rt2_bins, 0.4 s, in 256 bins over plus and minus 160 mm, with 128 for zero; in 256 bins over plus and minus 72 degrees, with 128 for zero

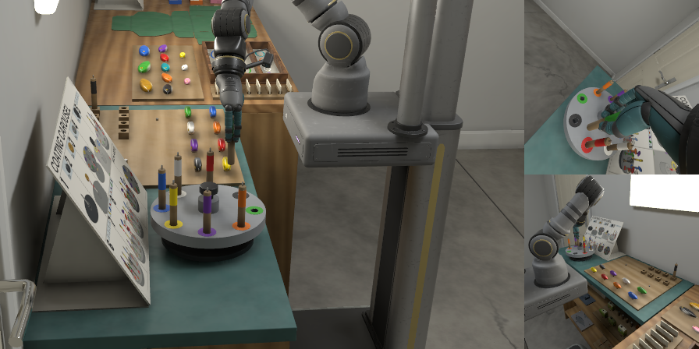R 352 323 186, 0 0 -100, 14 99 0, 7, tips 13 28 105, 20 45 105, 5 48 105. Base. Camera 529 1759 785, -15 -89 -43, -99 14 5

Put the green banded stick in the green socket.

0 110 174 103 127 128 144 255 128 128 128 128 128 128 128 128 128 128 128 128
